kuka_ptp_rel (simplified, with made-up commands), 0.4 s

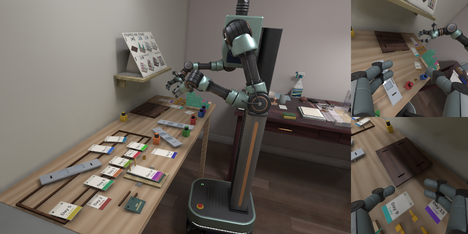R joints -13 43 100 73 -52 41, 478 -329 128, 50 47 -73, 69 -72 1, 56, tips 0 -37 135, 12 36 136, -12 36 136. L joints -30 13 139 61 -72 66, 329 75 251, 36 -79 -50, -67 -59 45, 67, tips 0 43 142, 12 -41 143, -12 -41 143. Torso joints 833. Base. Camera 157 1341 615, 15 -91 -39, -98 -18 5

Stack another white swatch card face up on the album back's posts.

R: PTP_REL {A1 5.07, A2 -2.31, A3 -5.61, A4 -12.29, A5 -0.88, A6 17.38}
R: GRIP(56.2)
L: PTP_REL {A1 -0.02, A2 0.05, A3 0.00, A4 0.03, A5 0.05, A6 0.01}
L: GRIP(66.9)
